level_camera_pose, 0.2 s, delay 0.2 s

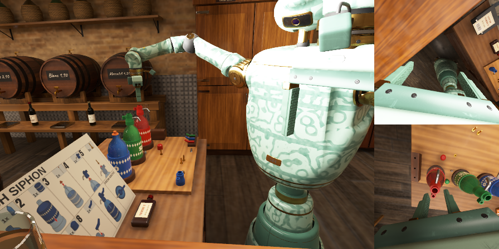R -263 232 1118, -1 100 0, 27 0 -96, 35. L 191 122 273, 0 100 0, -56 0 83, 110. Base. Camera 531, -1 33 95, 100 4 0
R434558530499600500527500404035 L548531318500600500444500583110 B500500500

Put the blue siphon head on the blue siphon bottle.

R439558521499600500573500432035
